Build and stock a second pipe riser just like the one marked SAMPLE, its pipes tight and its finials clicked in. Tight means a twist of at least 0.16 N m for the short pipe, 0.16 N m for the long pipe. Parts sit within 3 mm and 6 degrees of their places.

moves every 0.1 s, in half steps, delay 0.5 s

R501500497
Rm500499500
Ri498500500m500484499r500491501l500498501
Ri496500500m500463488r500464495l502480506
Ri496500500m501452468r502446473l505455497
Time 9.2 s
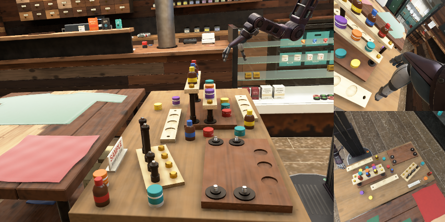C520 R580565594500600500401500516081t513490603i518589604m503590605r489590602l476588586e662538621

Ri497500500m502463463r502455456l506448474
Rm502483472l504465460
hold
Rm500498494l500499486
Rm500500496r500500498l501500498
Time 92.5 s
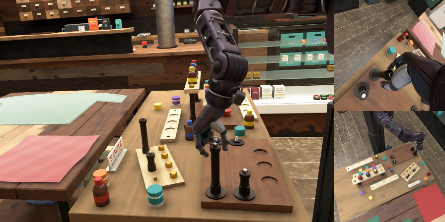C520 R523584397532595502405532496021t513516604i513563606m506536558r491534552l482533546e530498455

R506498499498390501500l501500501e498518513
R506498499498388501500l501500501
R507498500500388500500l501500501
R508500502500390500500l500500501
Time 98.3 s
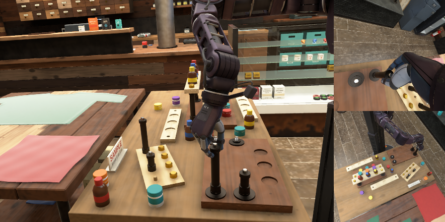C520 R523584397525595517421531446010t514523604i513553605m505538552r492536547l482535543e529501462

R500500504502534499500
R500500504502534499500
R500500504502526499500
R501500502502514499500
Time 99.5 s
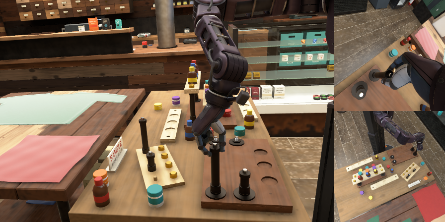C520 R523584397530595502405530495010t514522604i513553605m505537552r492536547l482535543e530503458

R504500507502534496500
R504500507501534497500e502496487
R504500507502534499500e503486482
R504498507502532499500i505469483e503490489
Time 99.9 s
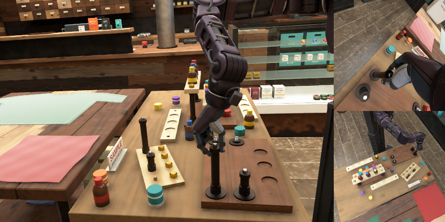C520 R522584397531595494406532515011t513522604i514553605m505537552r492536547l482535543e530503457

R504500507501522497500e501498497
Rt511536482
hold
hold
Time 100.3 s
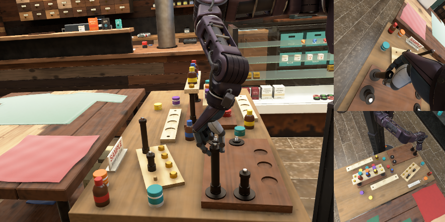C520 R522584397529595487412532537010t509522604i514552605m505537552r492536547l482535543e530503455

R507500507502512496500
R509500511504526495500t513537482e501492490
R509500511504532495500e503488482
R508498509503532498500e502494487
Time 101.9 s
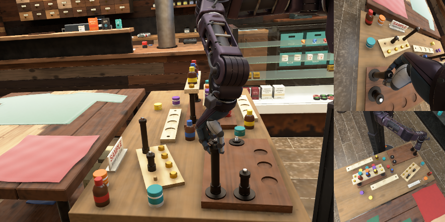C520 R523584398520595477437530571011t509521604i514552604m505537552r492536547l482535543e531500449

R503498498t503492501i498511501m500498506r500499503l500499503
Rt503497501m500499506r500498506l501498505
Rt503501501i499501500m500500505r500499503
R503488501t502501500i500501499r500500503l500500502
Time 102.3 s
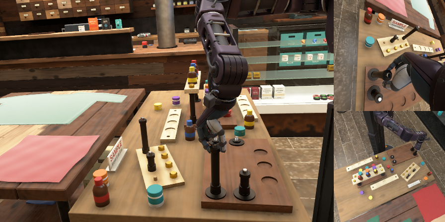C520 R523584399522595477438532572016t508518604i515555605m505537552r492536547l482535543e531500450

R503466501i499501500m500501502r500500502l500500501e501468502
R496446505501496502500l500500501e504442502
R487436513504492502500e503442512
R471448525506486506500r500499501e500456523
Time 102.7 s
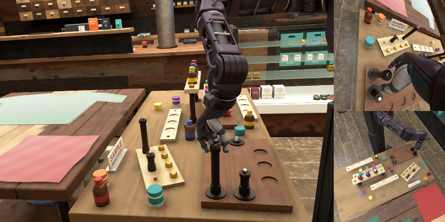C520 R523583399522595477438532572030t511509604i513568606m505535559r492535552l482533547e531499449

R453474541507478507500l500500501
R438500555509472511500
R431520559510468513500
R431536559510466513500
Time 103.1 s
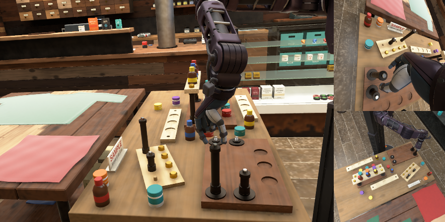C520 R522576400522595478437531571030t513510604i512569606m505536562r492535554l482533549e532493450

R434544557508468514500e491538546
R435550559507468515500e492550555
R437552558504468514500e494560558
R436554556504468514500
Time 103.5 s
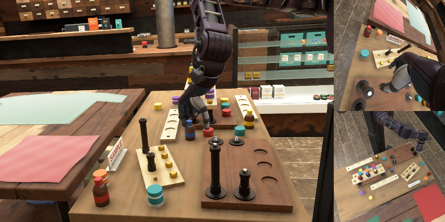C520 R511572409519597486424523561030t513510604i512569606m505536562r492534555l482533550e531488457

R438554555504470514500
R443552549502474515500e509568556
R454548543501478513500
R466544535502484511500
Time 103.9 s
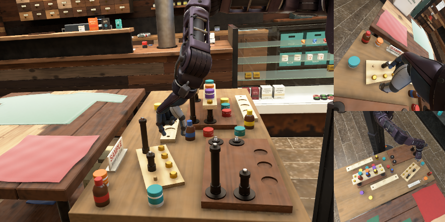C520 R496582421513599496410513542030t513510604i512569606m505536562r492534555l482533550e529495466

R482536516500490507500
R493526504
hold
R503502501
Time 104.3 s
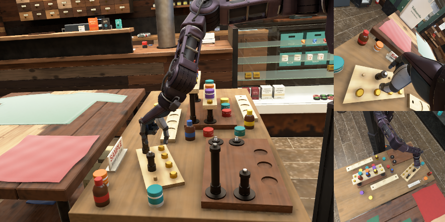C520 R483593432504600500403504523030t513510604i512569606m505536562r492534555l482533550e529506475

hold
hold
R504512500t500505500i500495499
R506524499
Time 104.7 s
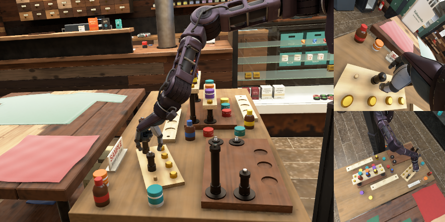C520 R479600436501600500401500517030t513510604i512569606m505536562r492534555l482533550e530513478

R503524498t500505500i500495500
R503518498498498501500t500504500i500495500
R502510499t500504500
Ri500495500
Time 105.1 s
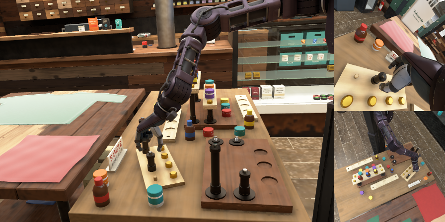C520 R479600436500600500401500517030t513510604i512569606m505536562r492534555l482533550e530514478

Rt500504500i500495500
Rt500504500
Ri500495500
Rt500504500i501495500
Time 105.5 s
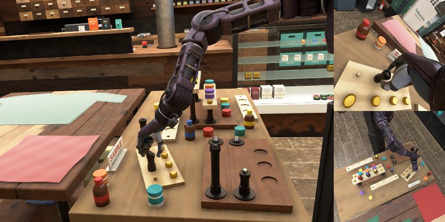C520 R479605436500600500401500516021t513515604i512562605m505536562r492534555l482533550e531517477

Rt500504500i501500500
Rt501511498i502489497m500500499r500500499l501500499
Rt502521493i503478492m500500497r500500498l501500498
R504488500t503529488i505469486
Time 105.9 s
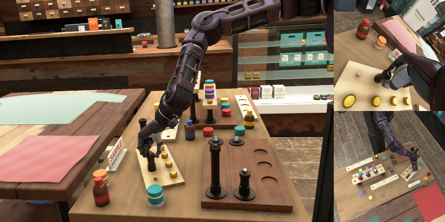C520 R479605436500600499401500516015t513519604i512558605m505536562r492534555l482533550e531518476

R504468500t503529488m500500497r500500498l500500498
R511452503500494500500t503531487i506469485m500500497r500500498l500500498
R526450508500484500500t503531486i506468484r500500498
R541458512500474500500t504532485i507467483m500500497r500500498l500500498
R553466514500468500500r500500498
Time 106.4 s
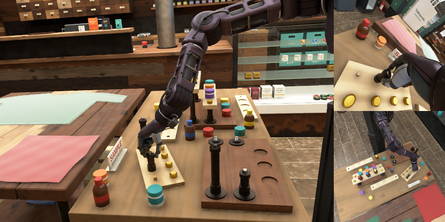C520 R479605436500600499401500516012t513522604i513556605m505536561r492534554l482533549e531518477

R558476514500464500500m500500497r500500498l500501498
R558482511500462500500t503532485r500500498
R557486509500460500500
R556488507499460498500m500501499r500501498l500501498
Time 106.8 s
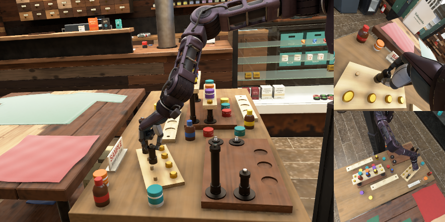C520 R481598437500600500401500511010t513523604i513555605m505537557r492534552l482533547e531512482

R556490507501460497500e525506552
R554492504500460500500
R553494502500460500500
R551494499499460498500m500500499r499501499
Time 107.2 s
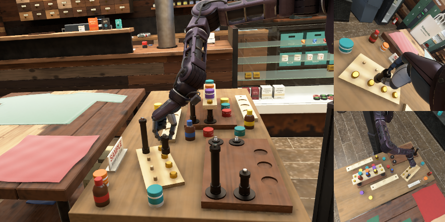C520 R492592440500600500401500486010t514523604i512555605m505537554r492534550l482534545e533508495

R550494497499462498500
R549496496500462500500
R548496494500462500500
R548496489500460500500
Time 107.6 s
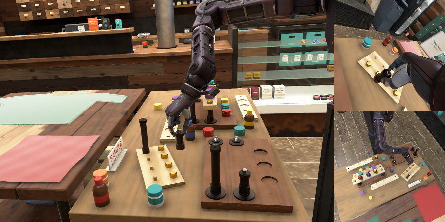C520 R504590441500600500409500459011t514523604i512555605m506537553r492535548l482535543e538508506

R546496488500460500500e509500515
R545498486499460498500e508508509
R542500484499462498500e504504507
R541498482500462500500e499500498
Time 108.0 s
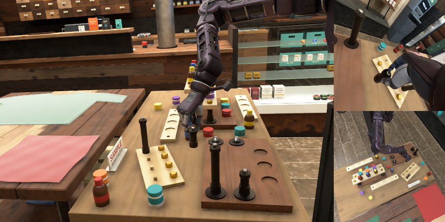C520 R514589441500600500424500435011t514523604i512555605m506537552r491535547l482535543e541507511

R540498480500460500500e496500493
R539498476500460500500e493502488
R538500474500462500500e487500480
R537500472500462500500e485500476
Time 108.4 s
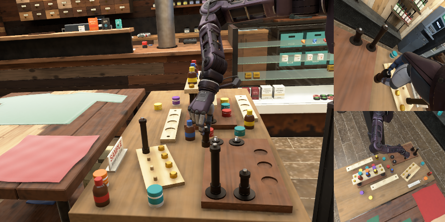C520 R523589439500600500446500416011t514523604i512555605m506537552r491535547l482535543e543507514

R534500472500460500500e485500476
R535500469500460500500e483500473
R534500467500460500500e483504468
R534500465500460500500e482508464
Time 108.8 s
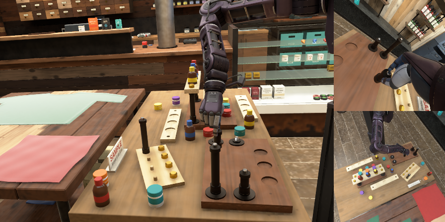C520 R530589436501600500468500405011t514523604i512555605m506537552r491535547l482535543e542508513

R532498461500460500500e479502454
R531498459500460500500e476496446
R530498458500460500500e478498445
R529500456500460500500
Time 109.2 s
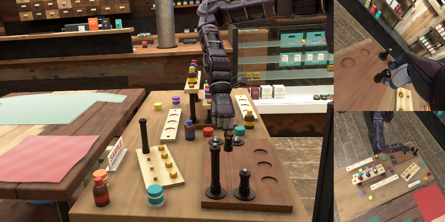C520 R538589430500600500499500400011t514523604i512555605m506537552r491535547l482535543e539508508

R526498455500462500500
R524498452500462500500
R525500449500460500500t502532485r500501500
R524500448500460500500
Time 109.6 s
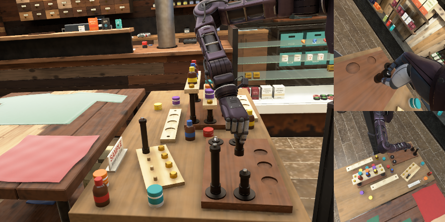C520 R544589423500600500524500403011t514523604i512555605m506537552r491535547l482535543e534508498

R521500447500462500500
R520498445498462501500
R518498446498464501500
R516498450500468500500e502510435
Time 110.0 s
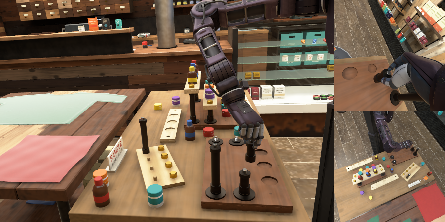C520 R550589413501600501553500415011t514523604i512555605m506537552r491535547l482535543e531510487

R514500458501474502500
R511498468501480502500
R506498480500488500500
R505498492
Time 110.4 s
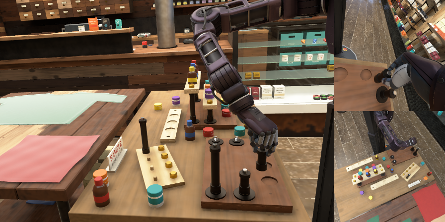C520 R554589402501600501575500434011t513523604i512555605m506537552r491536547l482535543e530514473

R503498498498498501500
hold
hold
hold
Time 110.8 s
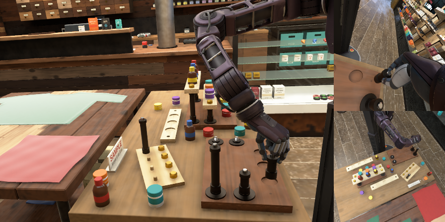C520 R557589393500600501587500450011t513523604i512555605m506537552r491536547l482535543e531516461

B497495500
B491485499
B485475499
B480466498
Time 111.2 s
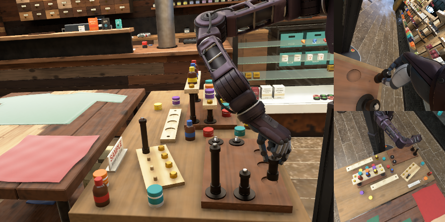C520 R557589392500600500588500452011t513523604i512555605m506537552r491536547l482535543e531517460

B475458498
B471452498
B469448498
B468446498
